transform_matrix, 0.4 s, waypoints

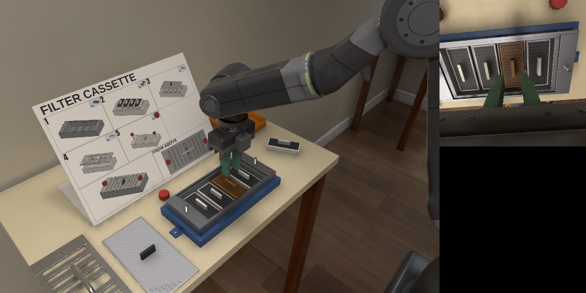R 573 62 940, 0 0 -100, -5 -100 0, 25. Base. Camera 155 560 1496, 54 -59 -60, -74 -67 0
matrix: 0.999 -0.047 -0.001 0.573 -0.047 -0.999 0.002 0.062 -0.001 -0.002 -1.000 0.940; gripper: 0.025
base: 0.000 0.000 0.000

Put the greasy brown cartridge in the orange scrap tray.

matrix: 0.999 -0.047 -0.001 0.574 -0.047 -0.999 0.003 0.062 -0.001 -0.003 -1.000 0.896; gripper: 0.022
